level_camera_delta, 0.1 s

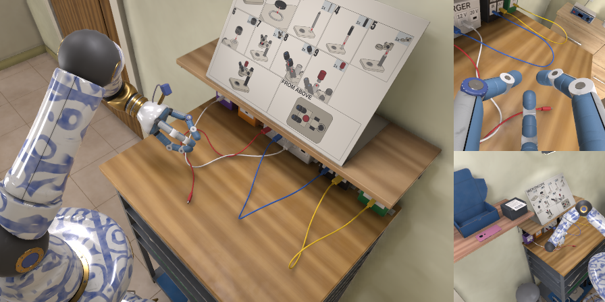R -91 664 623, 83 37 -42, -50 18 -85, 22, tips 0 -19 147, 16 9 147, -16 10 147. Camera 1655, 0 75 67, 100 0 0

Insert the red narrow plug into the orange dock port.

R498501498502504499501i500500500m500500499
